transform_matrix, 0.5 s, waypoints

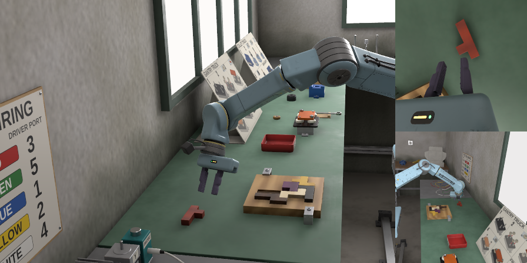R 684 316 72, 16 49 -86, 95 -32 0, 29. Base. Camera 344 1582 638, 25 -92 -30, -97 -25 -5
matrix: 0.272 0.949 0.162 0.684 0.815 -0.316 0.486 0.316 0.512 0.000 -0.859 0.072; gripper: 0.029
base: 0.000 0.000 0.000

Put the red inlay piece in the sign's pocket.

matrix: 0.043 0.999 0.030 0.726 0.846 -0.052 0.531 0.351 0.532 0.003 -0.847 0.064
